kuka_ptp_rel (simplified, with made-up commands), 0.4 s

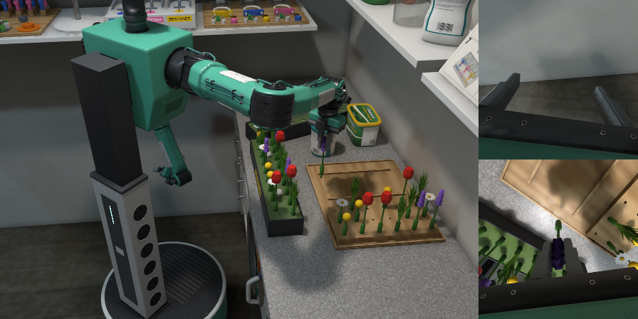R joints 68 116 -81 123 92 -76 9, 284 -596 1117, -2 0 -100, -2 -100 0, 17. L joints 33 4 -137 46 -140 90 -50, 330 286 587, 24 87 -44, 59 -49 -64, 110. Torso joints 799. Base. Camera -894 -1175 1939, 65 52 -56, 62 -79 -2

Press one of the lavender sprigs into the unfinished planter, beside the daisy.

R: PTP_REL {A1 -0.93, A2 -11.09, A3 6.86, A4 4.02, A5 -1.42, A6 -5.87, A7 14.33}
R: GRIP(0.0)
